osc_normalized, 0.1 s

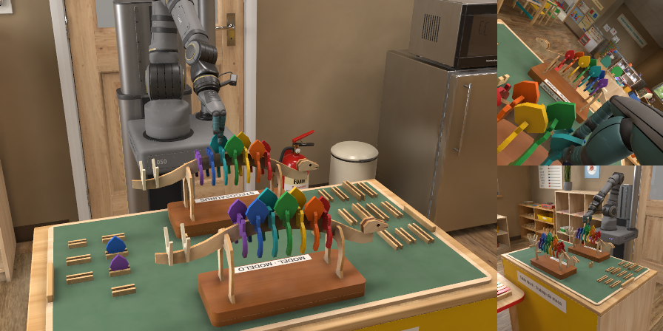R 408 59 218, 12 0 -99, 99 -8 12, 1, tips 13 26 105, 14 43 105, 6 37 56. Base. Camera 1560 -263 653, -87 30 -39, 32 95 0

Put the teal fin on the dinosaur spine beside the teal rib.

[-0.002, 0.002, 0.025, 0.000, 0.000, 0.000, 0.81, -0.001, -0.017, -0.003, -0.006, 0.031, -0.003, 0.000, 0.000, 0.000, 0.000, 0.000, 0.000]
